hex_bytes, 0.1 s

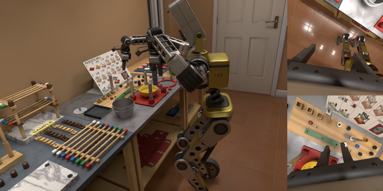R -202 498 1585, -23 96 14, -14 -17 98, 32. L 33 384 1000, 0 100 0, 27 0 96, 110. Base. Camera 709, -4 43 90, 100 10 0

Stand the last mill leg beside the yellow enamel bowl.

91C7F78827B5868965AF0800800800800800800000800800800
